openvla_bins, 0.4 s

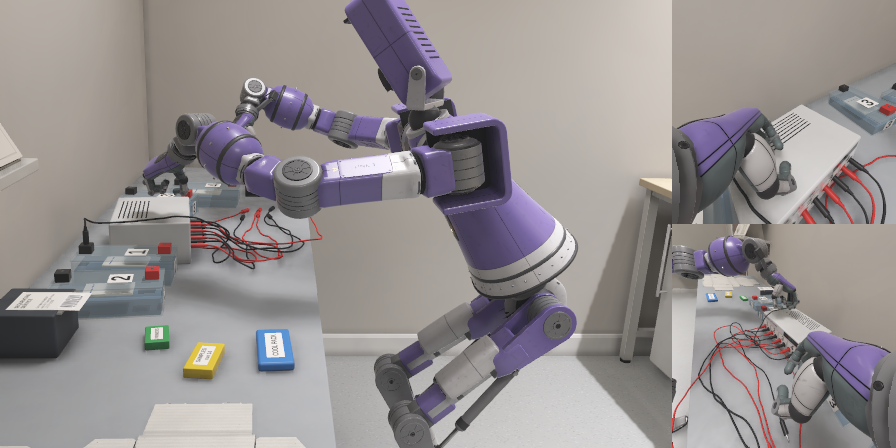R -242 -171 1850, 27 96 -1, -65 18 -73, 10, tips 17 29 107, 18 65 108, 7 44 74, -10 40 66. L -389 -66 1581, 3 78 63, 99 7 -13, 11, tips 17 -29 106, 17 -65 107, 7 -44 74, -10 -40 66. Base. Camera 518, 4 -96 -27

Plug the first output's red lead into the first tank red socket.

128 128 128 128 128 128 26 128 128 128 128 128 128 128 128 128 128 128 128 128 128 128 128 128 128 29 128 128 128 128 128 128 128 128 128 128 128 128 127 125 125
